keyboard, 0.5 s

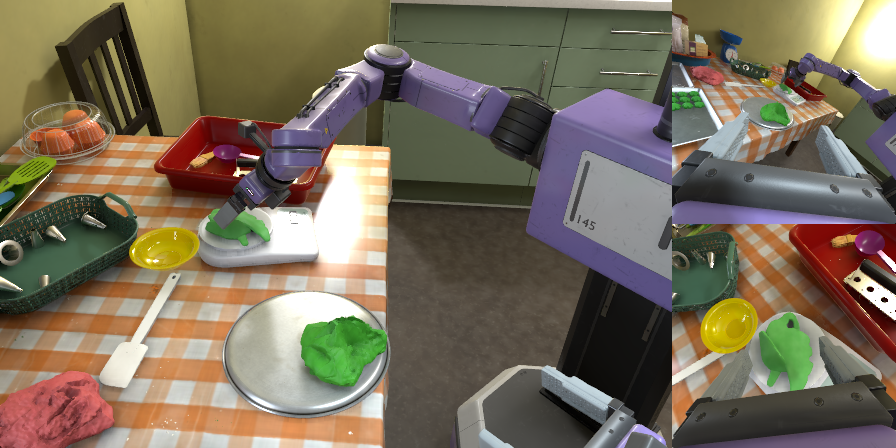R -171 619 915, -54 77 34, 53 -1 84, 94. L 198 522 392, -62 13 77, 75 -18 64, 94. Camera 712, 0 58 81, 100 -1 0

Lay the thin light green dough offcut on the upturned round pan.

R> a10 f28 w7
